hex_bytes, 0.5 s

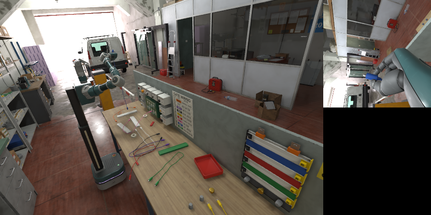R -557 145 1826, -31 -27 91, 83 39 40, 2, tips 14 35 124, 16 60 125, 7 45 63, -10 43 56, -22 42 51. Base. Camera 1763, -5 44 90, 99 11 0

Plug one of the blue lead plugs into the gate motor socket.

5FA883E197EB66C8D3FEF8078327EE8057CC7EC800800800800800800800800800800800800
